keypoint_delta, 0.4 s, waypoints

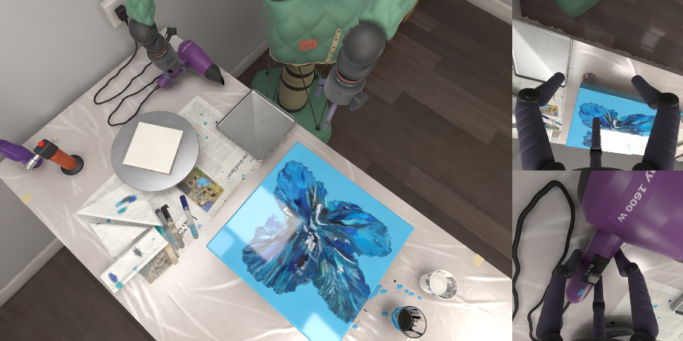R -276 895 683, 13 98 15, 95 -17 28, 54. L 214 696 415, 0 100 0, 100 0 9, 102. Camera 926, 1 94 33, 100 -1 0

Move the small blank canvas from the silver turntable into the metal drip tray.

R468504540527496512484503490 L500500500500500500500500500
